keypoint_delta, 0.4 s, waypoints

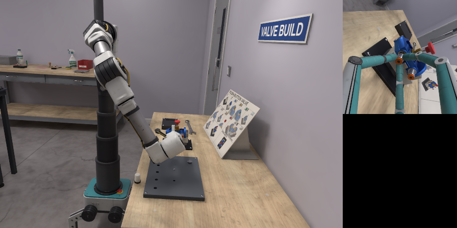R 34 480 1113, 0 28 96, 86 -48 14, 12, tips 0 -13 199, 11 6 199, -11 5 200. Base. Camera 1431, 2 31 95, 100 -6 0

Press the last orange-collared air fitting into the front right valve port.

R500500512511494503490506499t500506498i494495497m507495497 B500500500
